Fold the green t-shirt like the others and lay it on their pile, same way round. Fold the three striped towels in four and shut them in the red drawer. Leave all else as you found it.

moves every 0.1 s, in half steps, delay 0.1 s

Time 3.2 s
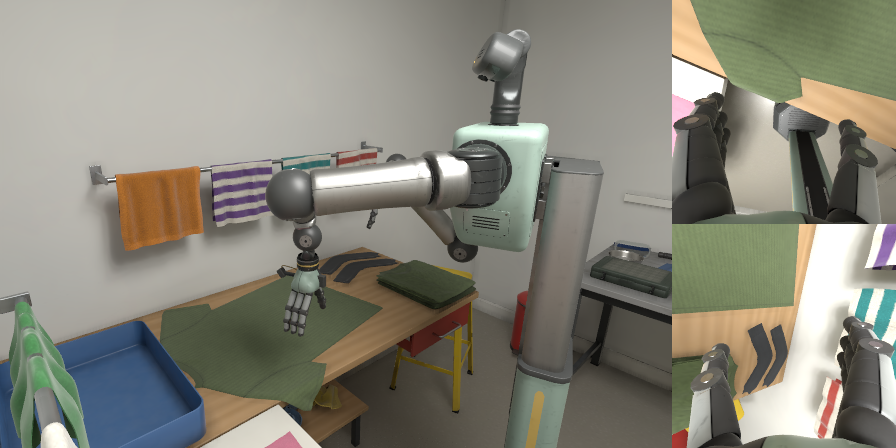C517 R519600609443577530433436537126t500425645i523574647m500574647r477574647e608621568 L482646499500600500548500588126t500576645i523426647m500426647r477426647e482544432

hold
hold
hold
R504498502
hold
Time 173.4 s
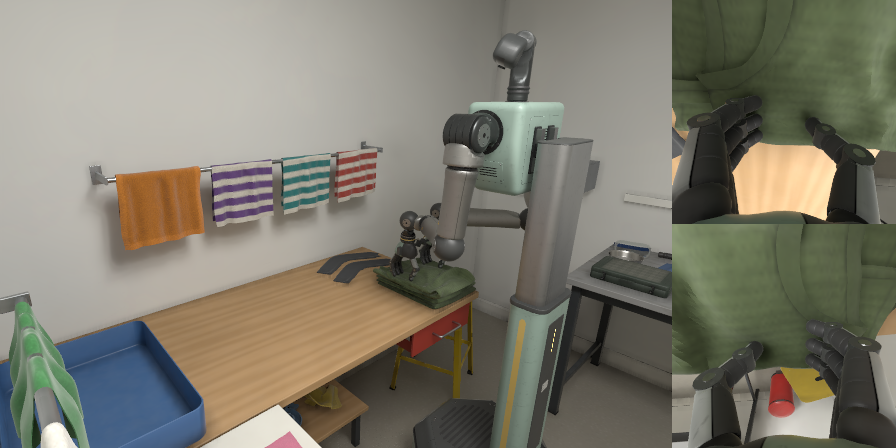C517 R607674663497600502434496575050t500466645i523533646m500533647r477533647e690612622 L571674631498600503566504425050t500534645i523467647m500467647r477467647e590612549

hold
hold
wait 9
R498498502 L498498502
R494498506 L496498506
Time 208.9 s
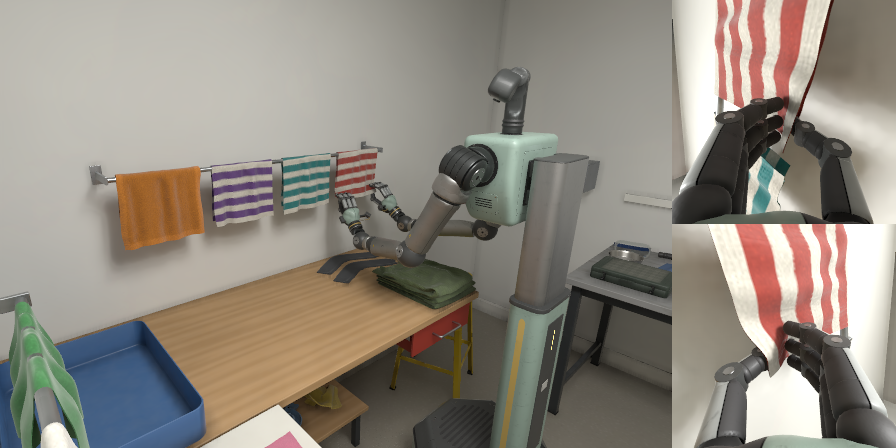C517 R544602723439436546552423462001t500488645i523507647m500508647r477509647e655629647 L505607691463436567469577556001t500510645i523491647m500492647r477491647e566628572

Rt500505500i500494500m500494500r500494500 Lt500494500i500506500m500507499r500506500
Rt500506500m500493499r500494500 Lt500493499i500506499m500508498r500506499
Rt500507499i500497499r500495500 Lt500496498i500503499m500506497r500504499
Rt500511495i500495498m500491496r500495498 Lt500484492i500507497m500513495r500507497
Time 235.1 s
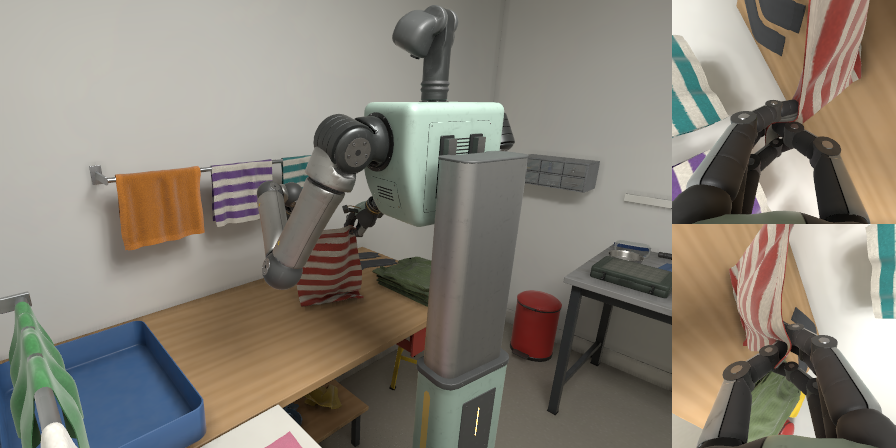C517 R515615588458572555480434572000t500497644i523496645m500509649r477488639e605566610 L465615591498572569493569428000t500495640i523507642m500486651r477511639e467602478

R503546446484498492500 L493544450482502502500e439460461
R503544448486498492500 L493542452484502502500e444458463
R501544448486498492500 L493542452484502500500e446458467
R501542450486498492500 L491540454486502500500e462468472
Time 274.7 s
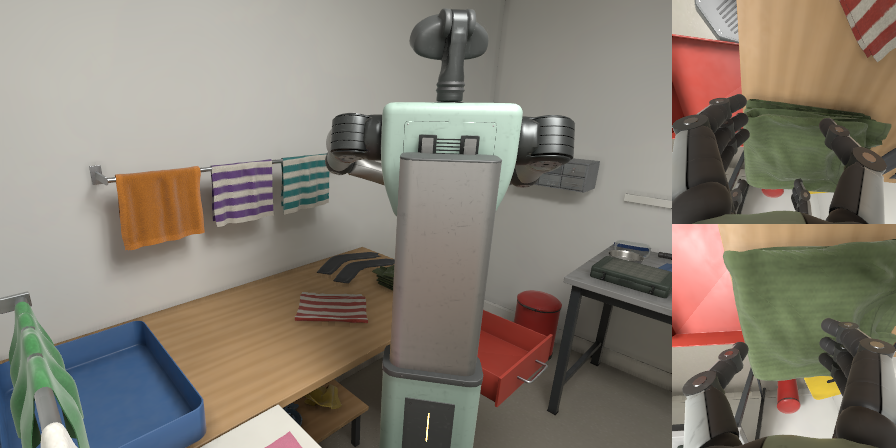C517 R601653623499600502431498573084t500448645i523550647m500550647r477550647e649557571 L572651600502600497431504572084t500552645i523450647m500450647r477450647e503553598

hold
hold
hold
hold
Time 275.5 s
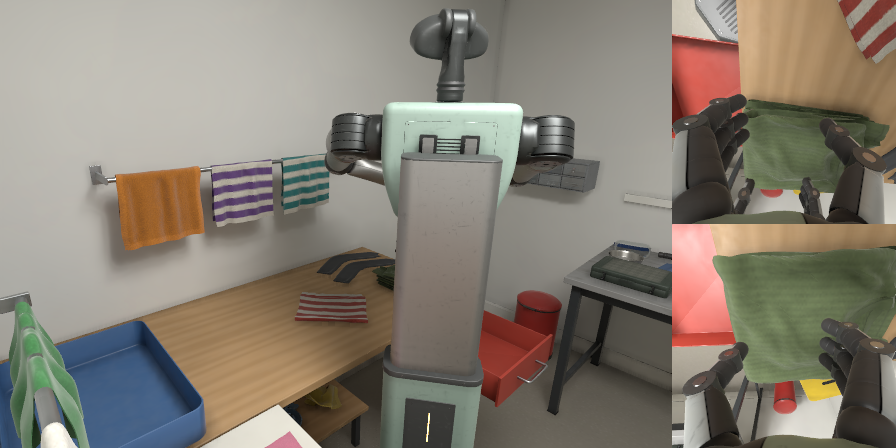C517 R597653624498600502430498571084t500448645i523550647m500550647r477550647e645557573 L571651600502600497430503571084t500552645i523450647m500450647r477450647e501553597

B500500544
B500499553
B500499561
B500500567
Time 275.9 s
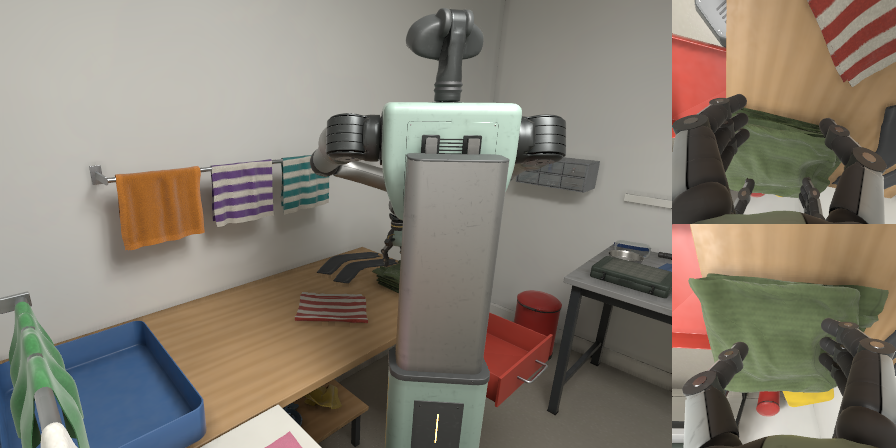C517 R579653627498600502421498561084t500448645i523550647m500550647r477550647e634557582 L556651600503600498421503562084t500552645i523450647m500450647r477450647e488553588

B500500572
B500499576
B500499577
B500500575
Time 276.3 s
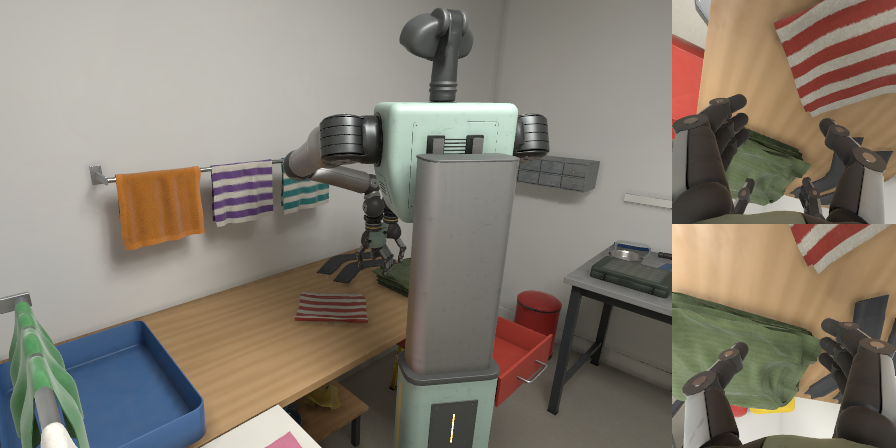C517 R548653627498600501410498543084t500448645i523550647m500550647r477550647e611557595 L532651595503600498410504543084t500552645i523450647m500450647r477450647e468553569

R502498498 B500500574
B500499570
B500499563
B500500555
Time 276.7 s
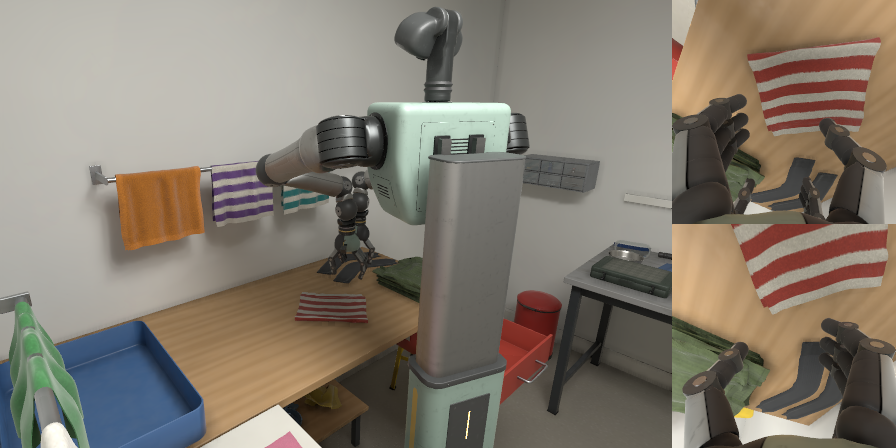C517 R517653619498600501402498521084t500448645i523550647m500550647r477550647e586557602 L509651585504600499402504522084t500552645i523450647m500450647r477450647e452553544

B500500547
B500500537
B500500525
B500500514
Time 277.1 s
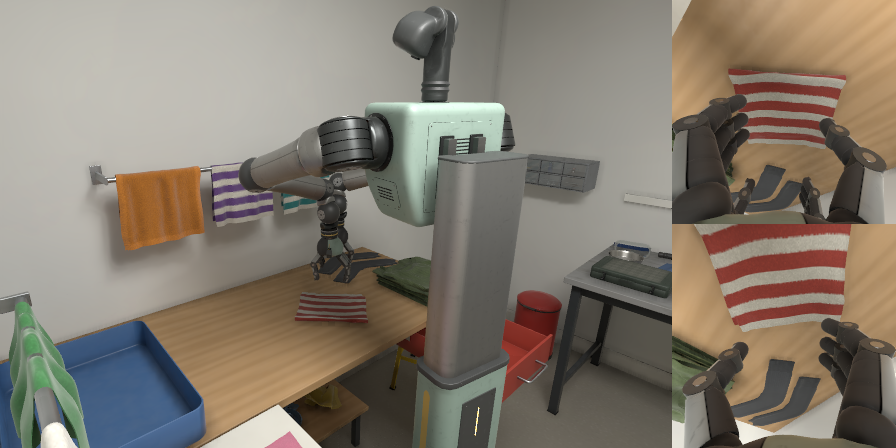C517 R498653611498600500400498507084t500448645i523550647m500550647r477550647e569557604 L495651575504600500400504507084t500552645i523450647m500450647r477450647e445553527

hold
hold
hold
hold
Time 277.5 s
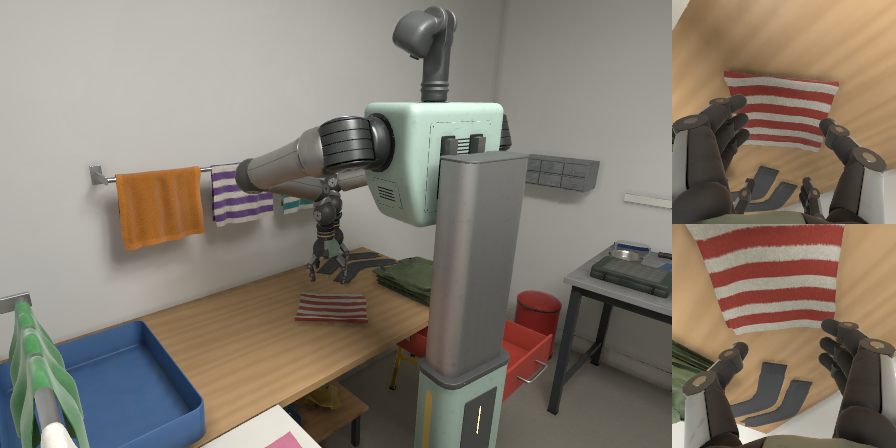C517 R496653609498600500400498504084t500448645i523550647m500550647r477550647e566557604 L493651573504600500400504505084t500552645i523450647m500450647r477450647e444553524

hold
R502510498 L502510498
R504522500 L502524498
R506532500 L504536500
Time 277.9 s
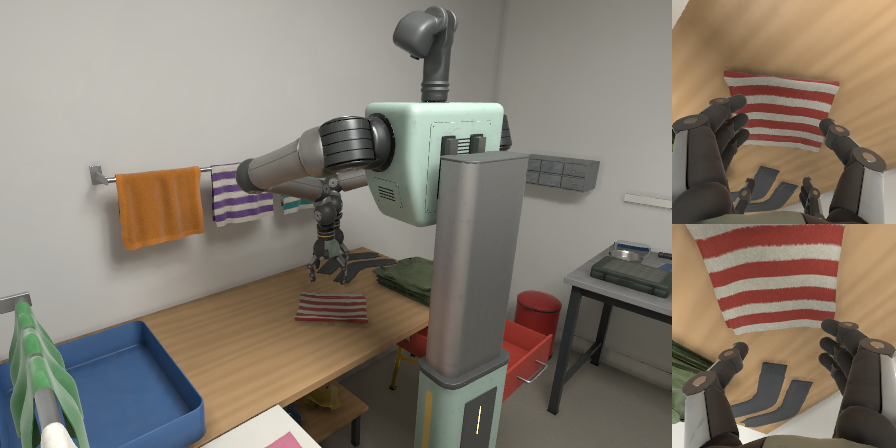C517 R496654609498600500400498504084t500448645i523550647m500550647r477550647e566557604 L493652574504600500400504505084t500552645i523450647m500450647r477450647e445553524

R504536500 L504540500
R504542500 L504546500
R506546500500502502500 L504550500
R506548500 L506552498
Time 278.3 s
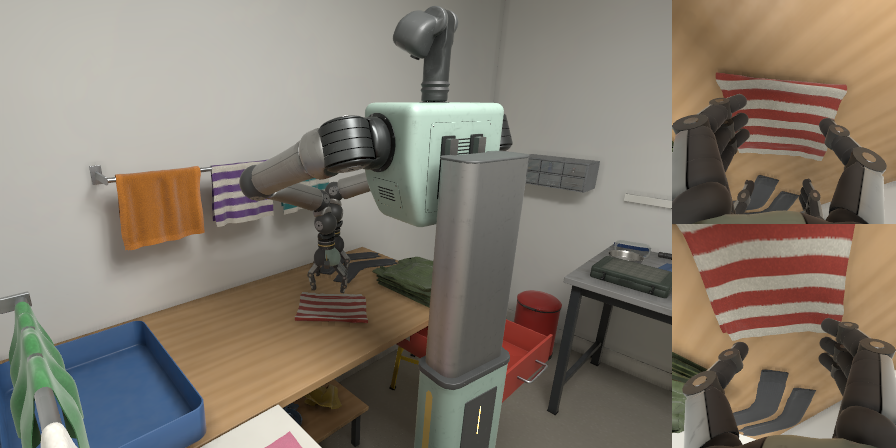C517 R496663610498600500400498504084t500448645i523550647m500550647r477550647e565561601 L494661574503600500400503505084t500552645i523450647m500450647r477450647e447558524

R506550502 L506552500
R504550502 L504552500500502500500
R506546502 L504552500
R506542498 L504548500
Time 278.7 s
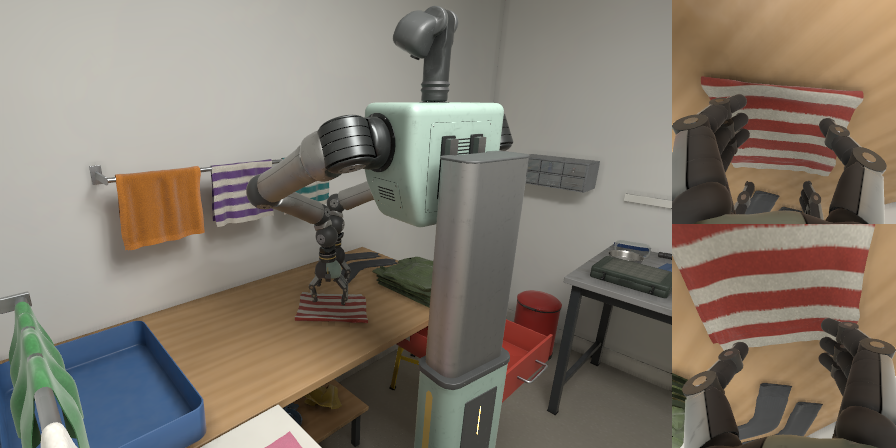C517 R497674610497600500400497505084t500448645i523550647m500550647r477550647e563566597 L495673574504600499400504505084t500552645i523450647m500450647r477450647e452564525

R504538500 L504542498
R504532500502502502500 L502534498
R504526498 L504528498
R504514498 L504514500
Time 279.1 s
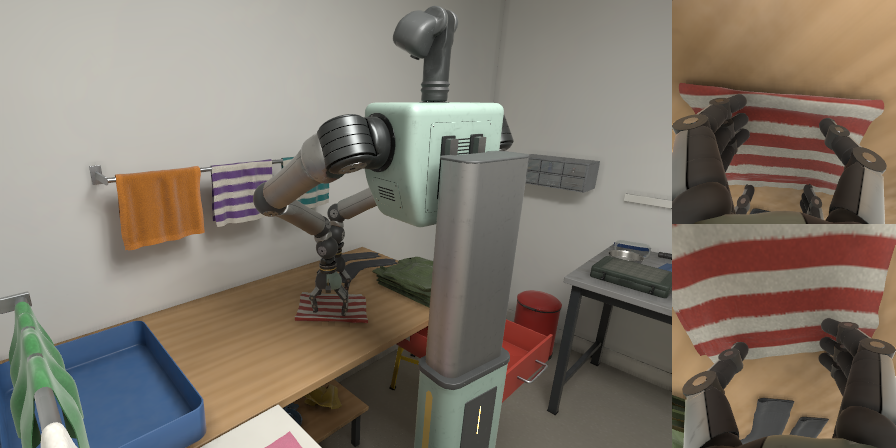C517 R497683611497600500400497506084t500448645i523550647m500550647r477550647e559570591 L495683574504600499400504506084t500552645i523450647m500450647r477450647e456569525

hold
hold
hold
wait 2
R504496496
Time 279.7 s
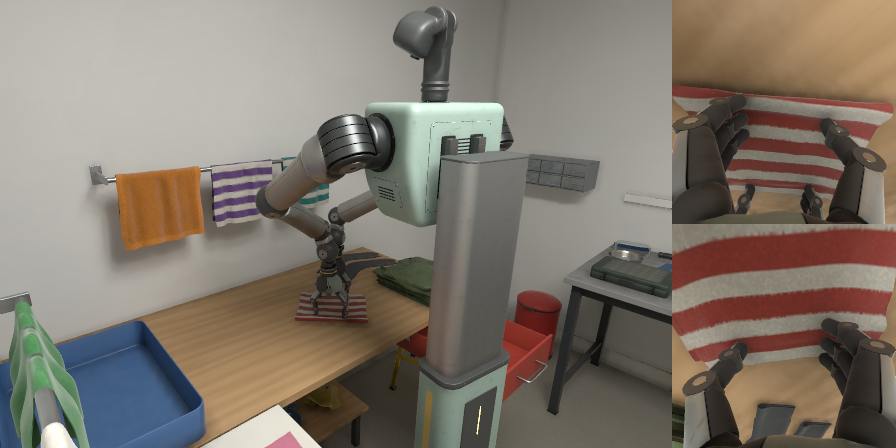C517 R497685611496600501400496506084t500448645i523550647m500550647r477550647e559571590 L495685574504600499400504506084t500552645i523450647m500450647r477450647e457571525

hold
R504496498
hold
hold
hold
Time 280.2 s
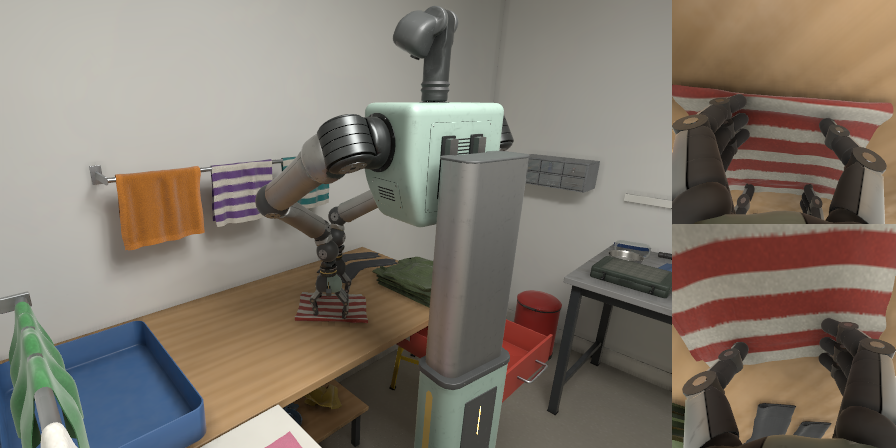C517 R498685611496600501400496506084t500448645i523550647m500550647r477550647e559571590 L495685574504600499400504506084t500552645i523450647m500450647r477450647e457571525

R504502498 L500504498
R504506498 L500508498
R502508496 L502510498
R502508496 L502508500
R504508496 L502508498
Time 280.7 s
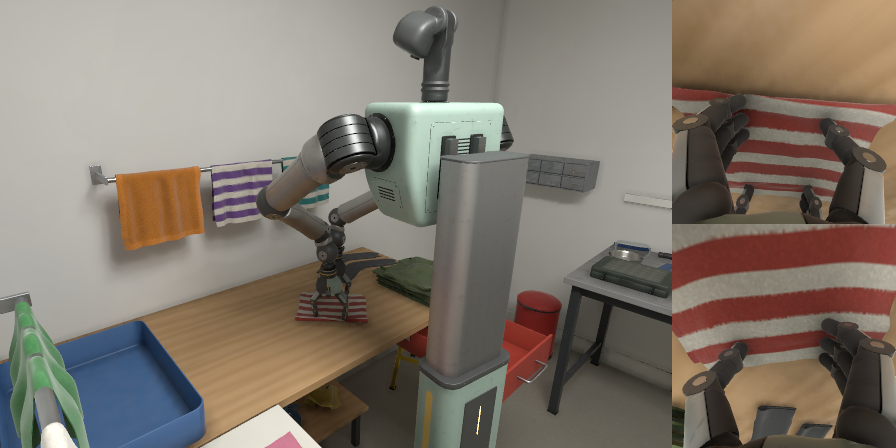C517 R497686611496600501400496506084t500448645i523550647m500550647r477550647e558572589 L495687574504600499400504506084t500552645i523450647m500450647r477450647e458571525

R504506498 L502510498
R502502498
hold
hold
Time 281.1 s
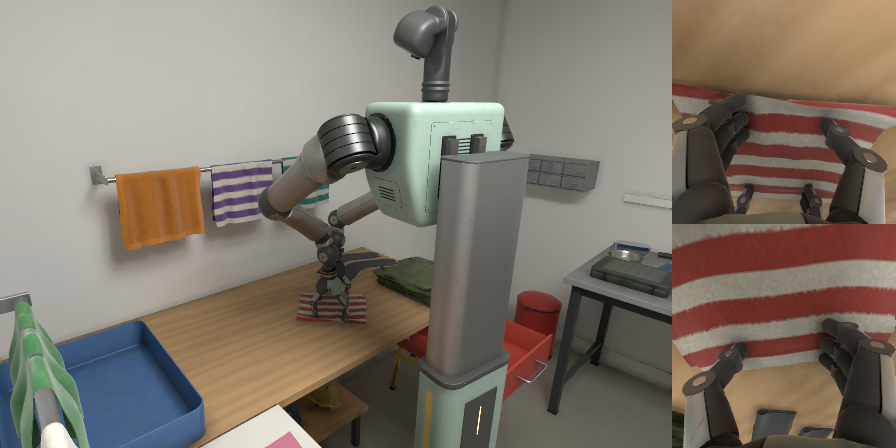C517 R497688610497600501400497506085t500448645i523550647m500550647r477550647e556573586 L495688574503600499400503505085t500552645i523449647m500450647r477450647e459572526

R504500498500500500500t500502500i500498500m500498500r500499500 Lt500497501i500502500m500501500r500501500
R504500498500500498500t500504500 Lt500495501
Rt500512500i500495500m500495500r500495500 Lt500489500i500505500m500505500r500504500
Rt500518499i500491500m500491500r500491500 Lt500482499i500508500m500508500r500508500
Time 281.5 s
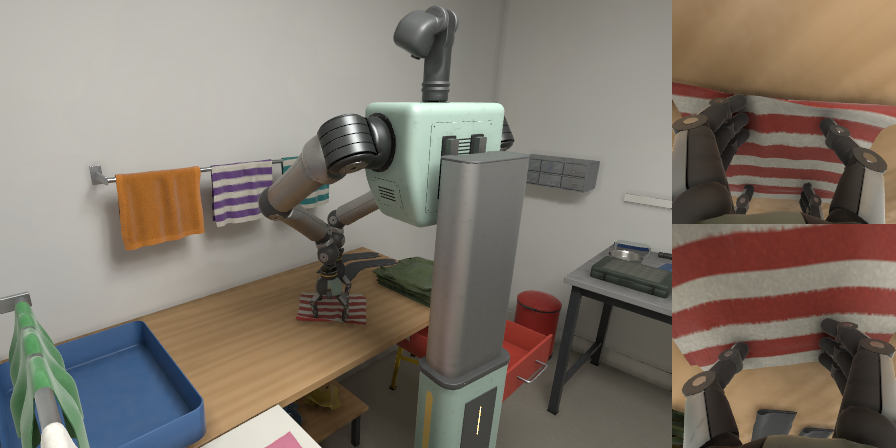C517 R498688611498600500400498506083t500449645i523549647m500549647r477550647e554572585 L495688575502600499400502505084t500552645i523450646m500450647r477450647e459572526

Rt500519499i500491500m500491500r500490500 Lt500481499i500509500m500508500r500508500
Rt500524496i500487499m500488499r500487499 Lt500475497i500512500m500512500r500512500
Rt500521496i500486499m500486499r500486499 Lt500476496i500514499m500514499r500514499
Rt500513497i500490499m500490499r500490499 Lt500483497i500512499m500512499r500512499
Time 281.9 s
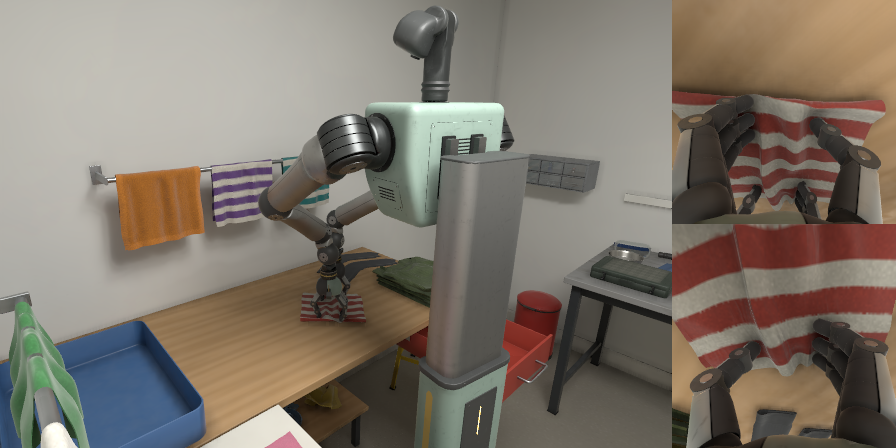C517 R498688610498600500400498506056t500466644i523539646m500539647r477540647e554572584 L495688575502600499400502505060t500537644i523459646m500459647r477459647e459572526

Rt500498501i500499500m500499500r500498500 Lt500492499i500510499m500510499r500510499
Rt500484503i500508501m500508501r500506501 Lt500498501m500507500r500507500
Rt500480503i500510501m500510501r500509501 Lt500501502i500504500
Ri500509501m500509501r500509501 Lt500502502r500504500
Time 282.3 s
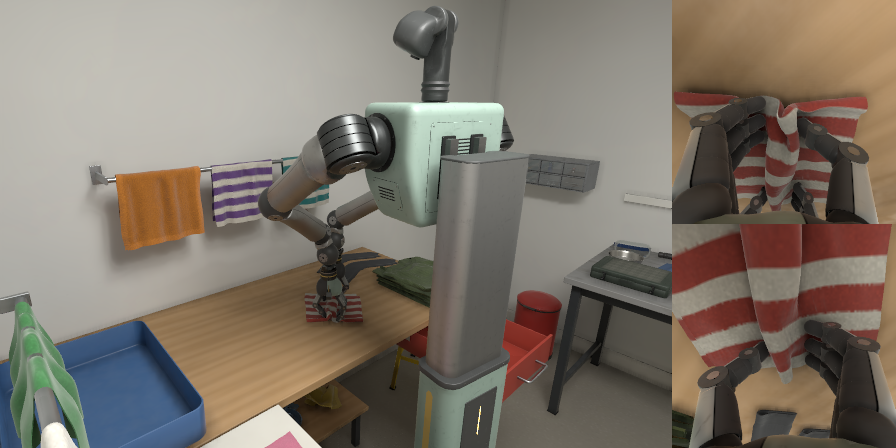C517 R498688611498600500400498506042t500473643i523533646m500533646r477533646e554573585 L496688575504600499400504506032t500522642i523472645m500472646r477471646e459572525

Rt500487501i500505500m500505500r500507500 Lt500503502
Rt500490501i500502500m500502500 Li500501501
Rt500492500
Rr500501500
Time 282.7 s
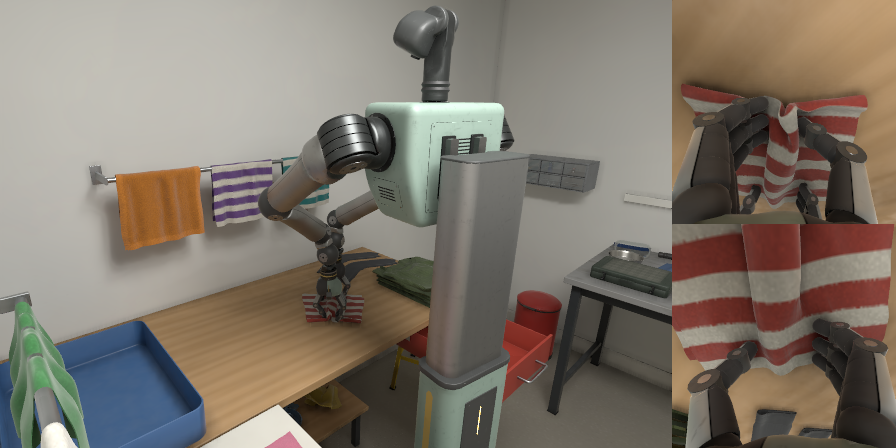C517 R497688611498600500400498506066t500458645i523541647m500541647r477542647e554572585 L496688575504600499400504506030t500522643i523474646m500474646r477474646e459572525

Rt500498500
Rt500510500i500495500m500495500r500495500 Lt500505501i500499500m500499500r500500501
Rt500522497i500490499m500490499r500489499 Lt500510502i500495500m500495501r500495501
Rt500533493i500484498m500484498r500484498 Lt500515502i500490500m500490500r500491500
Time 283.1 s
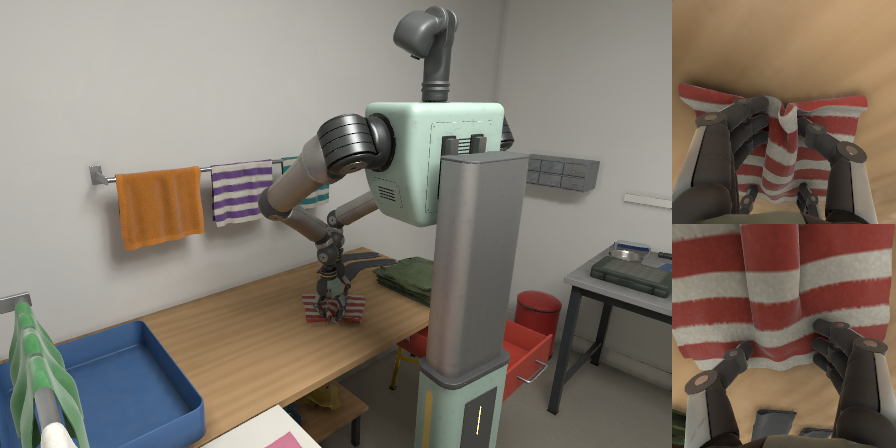C517 R498688611498600500400498506068t500455645i523540647m500541647r477542647e554572585 L496688575504600499400504506030t500522643i523474646m500474646r477474646e459572525

Rt500530492i500484497m500484497r500484498 Lt500516502i500489500m500490500r500489500
Rt500518495i500487498m500487498r500487498 Lt500516502r500491500
Rt500505500i500492500m500492500r500491500 Lt500515501i500496500m500496500r500495500
Rt500497504r500496501 Lt500514501r500498500
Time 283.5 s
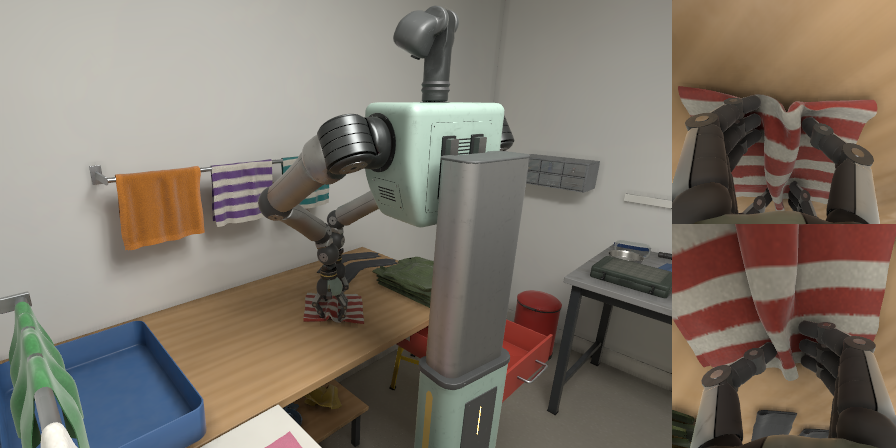C517 R498688610498600500400498506020t500485639i523523644m500524644r477525645e554573585 L496688575503600499400503506050t500532644i523464646m500465646r477464646e459572526

Rt500495504 Lt500512501
Rt500494503i500501501m500501501r500501501 Lt500500501i500503500m500503500r500504500
Rt500490503i500506501m500506501r500505501 Lt500492500r500503500
Rt500485502i500512501m500512501r500510501 Lt500482497i500508499m500508499r500508499
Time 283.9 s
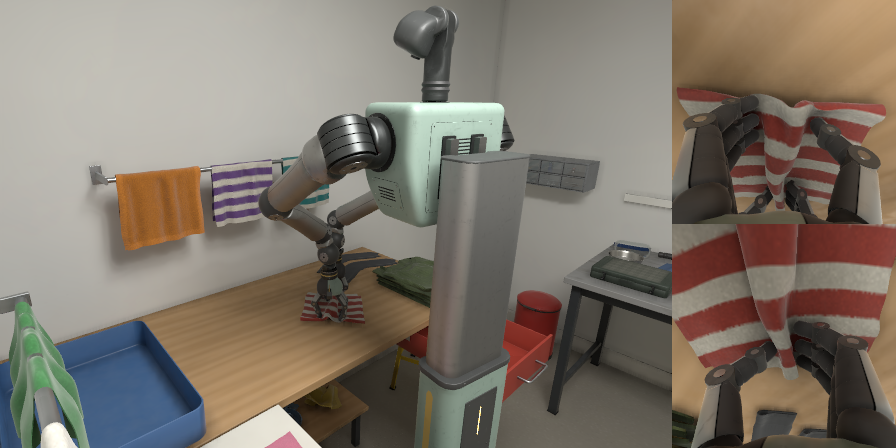C517 R498688610498600500400498506020t500482642i523520645m500520645r477522645e554573585 L496688575503600499400503506059t500540644i523463646m500463646r477463647e459572526

Rt500484502i500513501m500513501r500512501 L500504496t500473494i500512498m500512498r500512498
Rt500485502r500511501 Lt500478494i500511498m500511498
Rt500487501r500508500 Lt500489498i500507499m500508499
Rt500490501m500502500r500506500 Lt500498501i500504500m500504500r500505500
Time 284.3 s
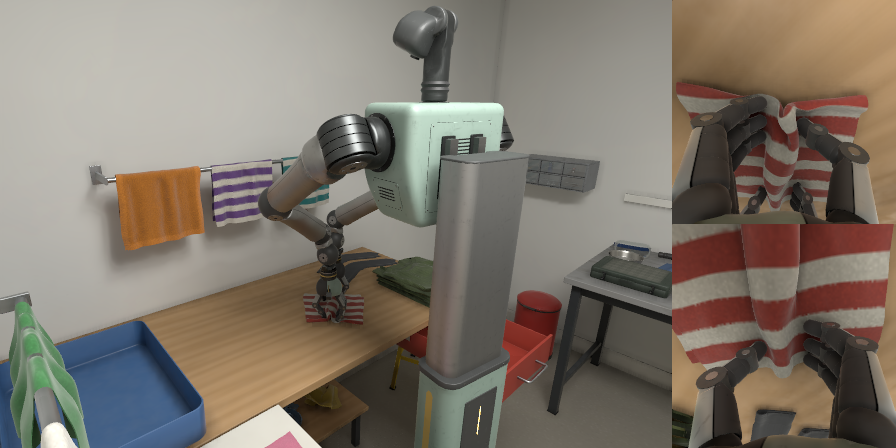C517 R497688611498600500400498506045t500469644i523532646m500532646r477532647e554572585 L495688574503600499400503506028t500519641i523474645m500474645r477473645e459572525

Rt500492500r500502500 Lt500503503i500502501m500502501r500503501
Rt500499500i500498500m500498500r500498500 Lt500504503r500501501
Rt500504500i500497500m500497500r500495500 Lt500506502i500498501m500498501r500499501
Lt500510503i500495501m500495501r500495501
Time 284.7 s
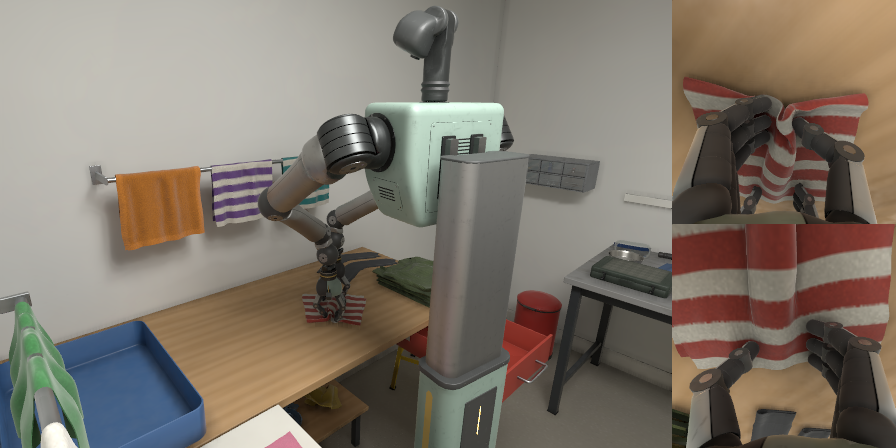C517 R497688611498600500400498506055t500461645i523533646m500534647r477536647e554572585 L495688574504600499400504506023t500518642i523478645m500478645r477477645e458572525

Rt500505500r500496500 Lt500513503i500492501m500492501r500493501
Rt500501500r500499500 Lt500513503r500493501
Rt500509498i500495499m500495499r500495499 Lt500513502
Rt500517496i500490498m500490498r500491498 Lt500512502r500498500
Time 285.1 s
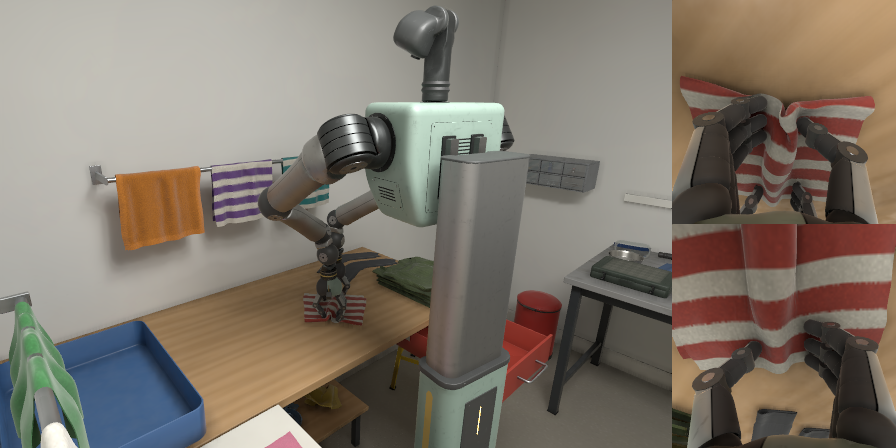C517 R498688611498600500400498506049t500465645i523531647m500531647r477532647e554572585 L496688574504600499400504506036t500525644i523471646m500471646r477471646e458572525

Rt500520495i500489498m500489498r500490498 Lt500512501
Rt500513497 Lt500511502
Rt500505500i500496500m500496500r500495500
Rt500499502i500498501m500498501r500497501
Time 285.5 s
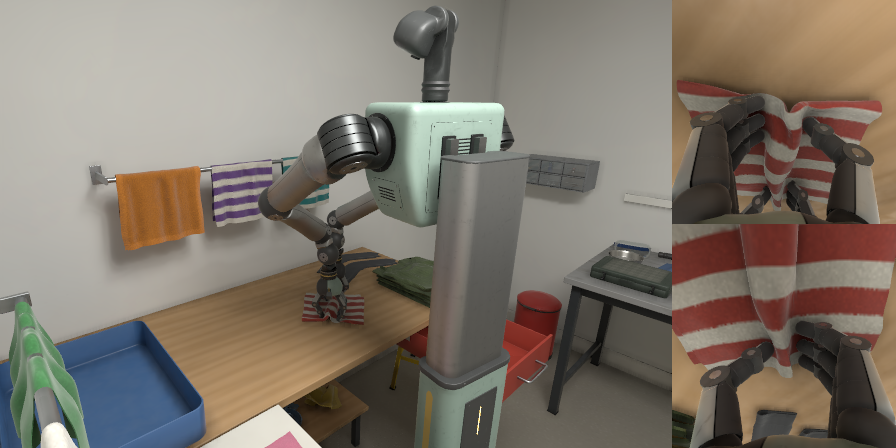C517 R498688610498600500400498506023t500481641i523521645m500521645r477523645e554573585 L496688575503600499400503506045t500532644i523470646m500470646r477469647e458572526

Rt500497502
Rt500496502
Lt500499500i500501500m500501500r500501500
Lt500494499i500503500m500503500r500503500
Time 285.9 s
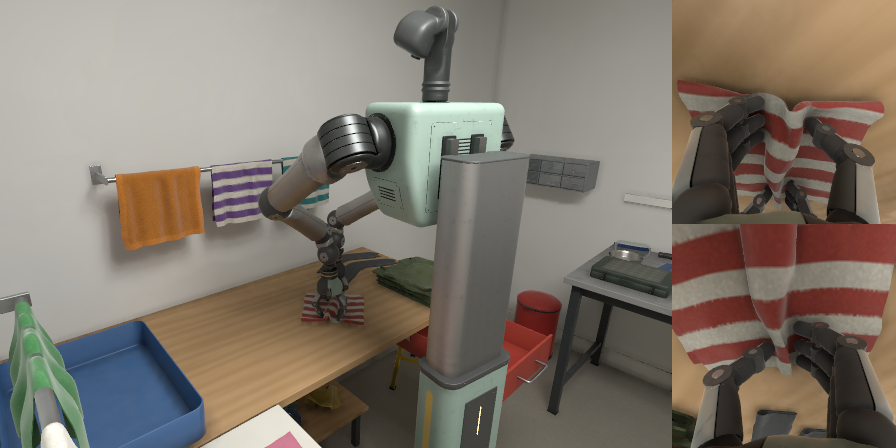C517 R498688610498600500400498506022t500479643i523519646m500519646r477521646e554573585 L496687575503600499400503506047t500534645i523470646m500470646r477469647e459572526

Rt500498502i500500501m500500501r500500501 Lt500492498i500504499m500504499r500504499
Rt500497501 Lt500494499
Lt500496500i500502500m500502500r500502500
Rt500499500i500499500m500499500 Lt500499500
